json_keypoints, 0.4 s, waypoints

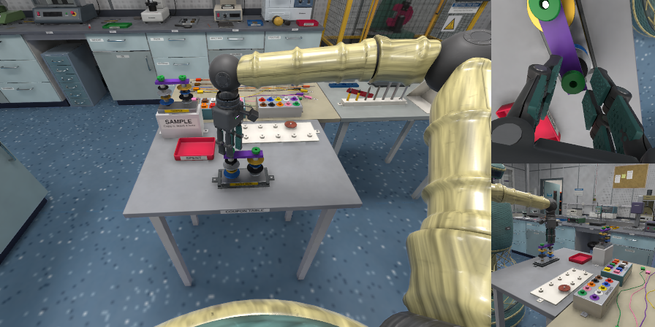R 672 -132 153, 0 1 -100, -67 74 0, 37. Camera 130 -24 594, 70 -20 -68, -28 -96 0
{"arm": {"points": [671.2, -132.5, 273.2, 690.7, -153.1, 153.1, 652.6, -110.7, 153.2]}}

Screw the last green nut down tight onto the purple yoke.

{"arm": {"points": [671.4, -132.4, 273.0, 685.2, -146.7, 153.0, 658.5, -117.0, 153.1]}}
